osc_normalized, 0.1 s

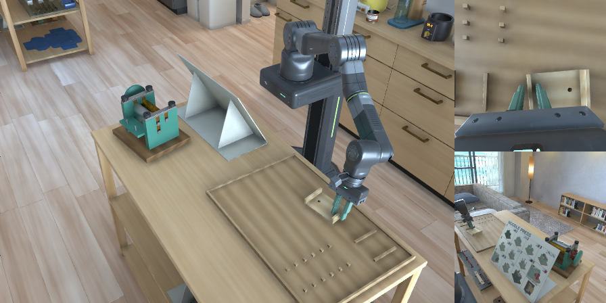R 418 683 33, 25 5 -97, 17 -99 -1, 24. Base. Camera 1237 1327 1073, -41 -66 -63, -85 53 0

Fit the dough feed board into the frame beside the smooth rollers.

[0.000, 0.000, 0.000, 0.000, 0.000, 0.000, 0.57, 0.000, 0.000, 0.000]
